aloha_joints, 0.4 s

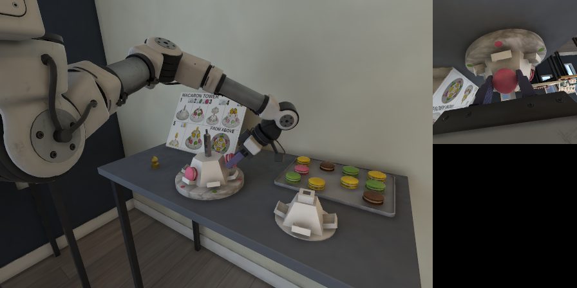R joints -12 107 120 90 85 105 16, 730 -90 936, -2 71 -70, -100 -4 -1, 47. Torso joints 683. Base. Camera 104 -311 1225, 87 38 -32, 39 -92 -5
[-0.203, 1.869, 2.087, 1.574, 1.477, 1.836, 0.287, 0.43, 0.683, 0.000, 0.000, 0.000]

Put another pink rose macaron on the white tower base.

[-0.217, 1.848, 2.103, 1.587, 1.493, 1.813, 0.279, 0.38, 0.683, 0.000, 0.000, 0.000]
